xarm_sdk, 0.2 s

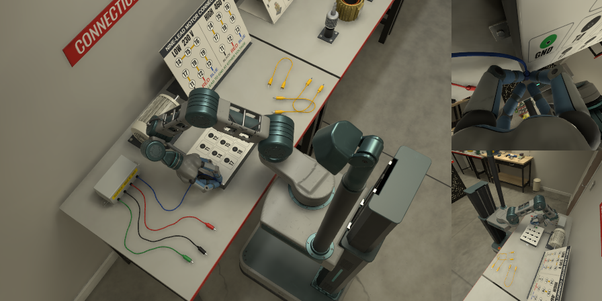R 361 140 68, -73 -29 -62, -48 -42 77, 16, tips 0 -19 156, 19 0 156, 0 15 154, -15 0 154. Base. Camera -76 613 1539, 29 -36 -89, -83 -55 -5
arm.set_servo_cartesian([360.6, 140.3, 68.3, 128.8, 9.8, -60.8])
arm.set_gripper_position(83)
arm.move_thumb(0.0, -19.5, 155.7)
arm.move_index(19.4, 0.0, 155.6)
arm.move_middle(0.0, 15.2, 153.9)
arm.move_ring(-15.2, 0.0, 153.9)
base.move(0.0, 0.0, 0.0)

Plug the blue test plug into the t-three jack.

arm.set_servo_cartesian([361.2, 139.6, 68.1, 128.8, 9.8, -60.8])
arm.set_gripper_position(98)
arm.move_thumb(0.0, -19.5, 156.7)
arm.move_index(18.4, 0.0, 155.6)
arm.move_middle(0.0, 19.2, 155.9)
arm.move_ring(-19.2, 0.0, 155.9)
